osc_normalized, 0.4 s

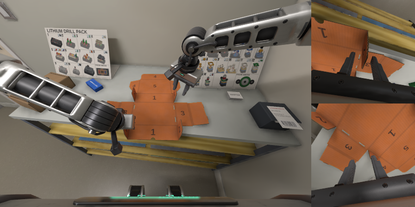R 468 -109 1001, 12 1 -99, 63 77 9, 40. L 334 129 921, 39 0 -92, 2 100 0, 40. Base. Head 0 50. Camera 117 0 1322, 64 0 -77, 0 -100 0

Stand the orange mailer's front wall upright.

[-0.067, 0.002, 0.034, 0.005, -0.026, -0.158, 0.27, -0.021, 0.003, -0.014, -0.004, -0.010, 0.000, 0.27, 0.000, 0.000, 0.000, 0.000, 0.000]
